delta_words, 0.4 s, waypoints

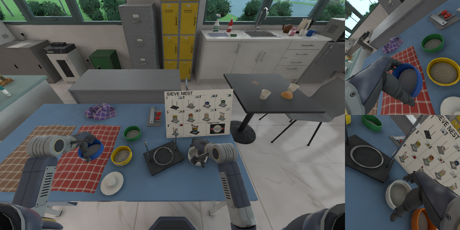R 132 627 326, 0 100 0, -35 0 94, 96, tips 15 -16 121, 21 108 123, 4 110 123, -13 111 120, -28 106 101. L -402 556 324, 1 100 0, 22 0 -98, 96, tips 15 16 122, 20 -106 124, 4 -104 126, -13 -99 122, -28 -100 104. Base. Head 0 45. Camera 1494, 0 71 71, 100 0 0

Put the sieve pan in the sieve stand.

R right 8 down 1 away 14 ccw 1t500492495i500507495m500509493r500509494l501507494 L left 23 down 56 tipaway 0 close 5t501479505i499510503m500505501r500501500l499499500 E500500
